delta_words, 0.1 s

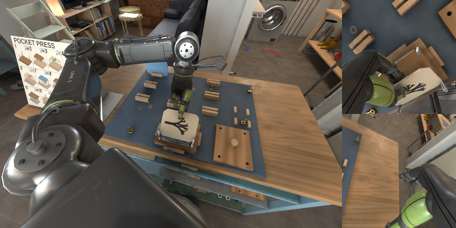R 391 187 171, 0 100 0, 61 0 79, 96, tips 15 -12 123, 21 106 124, 4 106 125, -13 107 122, -28 104 102. L 35 373 301, -21 68 -70, -17 -73 -66, 0, tips 15 -38 124, 24 -52 125, 6 -53 125, -10 -43 56, -22 -42 51. Base. Head 38 50. Camera 483, 0 77 64, 100 0 0

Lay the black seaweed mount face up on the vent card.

R right 0 L right 1 down 6 away 4 open 1t501500500i500501500m500501500r500500500l501500500 B500500500
